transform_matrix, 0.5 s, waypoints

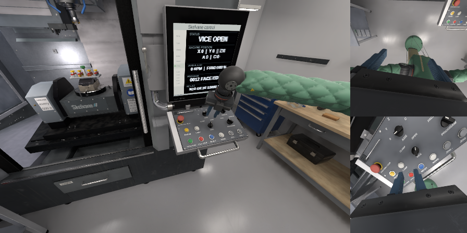R 642 -216 441, 35 7 -94, -29 -94 -18, 27. L 420 261 869, 0 0 -100, 0 -100 0, 110. Base. Head -3 33. Camera 150 -5 758, 83 -4 -55, -5 -100 0
right matrix: 0.894 -0.285 0.345 0.642 -0.328 -0.942 0.070 -0.216 0.305 -0.176 -0.936 0.441; gripper: 0.027
left matrix: 1.000 0.001 0.001 0.420 0.001 -1.000 -0.004 0.261 0.001 0.004 -1.000 0.869; gripper: 0.110
base: 0.000 0.000 0.000
head: -0.052 0.577

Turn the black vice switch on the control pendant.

right matrix: 0.892 -0.283 0.353 0.685 -0.327 -0.942 0.070 -0.256 0.313 -0.178 -0.933 0.372
left matrix: 1.000 0.001 0.001 0.420 0.001 -1.000 -0.005 0.261 0.001 0.005 -1.000 0.869
head: -0.054 0.577
